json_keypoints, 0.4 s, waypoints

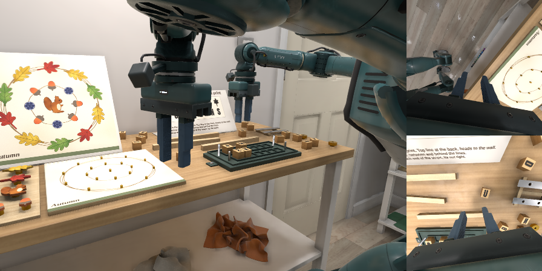R 463 -242 75, 0 1 -100, -32 -95 -1, 36. L 404 243 92, 1 1 -100, 99 -15 1, 32. Base. Camera 166 587 234, 46 -85 -25, -88 -48 2
{"right": {"points": [463.7, -244.0, 195.5, 472.1, -216.0, 75.8, 454.5, -268.9, 75.2]}, "left": {"points": [402.8, 242.3, 212.4, 429.5, 239.4, 92.6, 378.3, 247.0, 92.2]}, "base": [0.0, 0.0, 0.000]}

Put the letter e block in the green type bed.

{"right": {"points": [500.8, -352.0, 195.1, 523.3, -335.2, 75.2, 477.2, -366.4, 75.1]}, "left": {"points": [402.6, 242.2, 211.8, 429.3, 239.0, 92.0, 378.1, 246.7, 91.6]}, "base": [-0.7, 0.0, 0.000]}
